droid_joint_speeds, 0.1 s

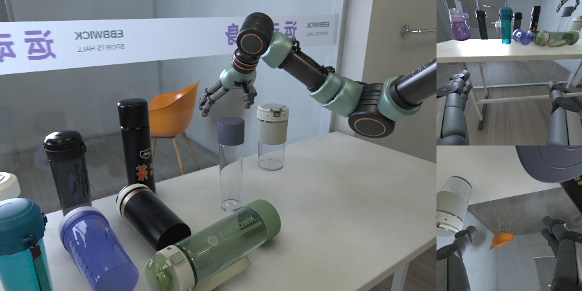R joints 24 43 106 15 -105 -37, 548 -527 240, 37 -47 -80, 81 59 3, 112, tips 0 -66 145, 12 64 147, -12 64 147. L joints -11 38 72 134 -62 -26, 465 335 17, 62 -76 -17, -78 -62 -4, 126, tips 0 75 145, 12 -74 147, -12 -74 147. Torso joints 665. Camera 381 329 471, 20 -91 -37, -98 -21 -2

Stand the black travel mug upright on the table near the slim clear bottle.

[0.60, -0.66, -0.62, -0.15, -0.14, -0.50, 0.11, 0.000, 0.000, 0.000, 0.000, 0.000, 0.000, 0.000, 0.000, 0.000, 0.00, 0.00, 0.00, 0.00, 0.00, 0.00, 0.00, 0.000, 0.000, 0.000, 0.000, 0.000, 0.000, 0.000, 0.000, 0.000, 0.000]
